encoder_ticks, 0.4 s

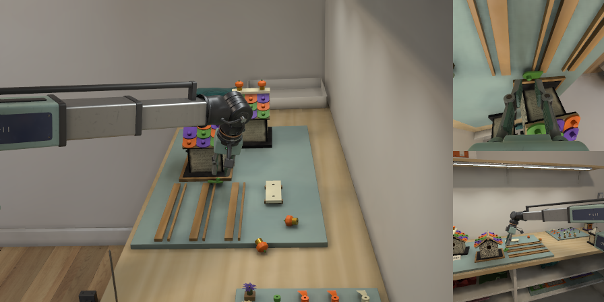R joints 55 81 157 157 27 -81 113, 575 -572 71, 38 24 -89, -17 97 19, 24. Torso joints 700. Base. Camera -976 -720 730, 93 8 -36, 6 -100 -5
2674,2974,157,157,2355,1124,3337,24,700,0,0,2048

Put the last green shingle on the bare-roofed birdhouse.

2659,2961,154,154,2361,1175,3327,24,700,0,0,2048
